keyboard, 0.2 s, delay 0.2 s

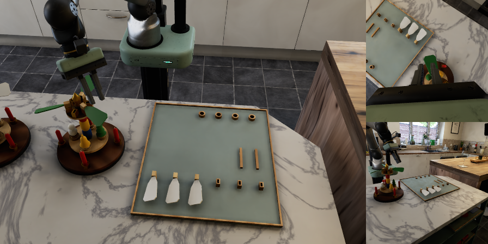R -230 576 647, 28 88 -37, -80 0 -60, 17. Base. Camera 1699, 0 72 70, 100 0 0

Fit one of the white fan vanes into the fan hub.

> d33 f22 s16 e7
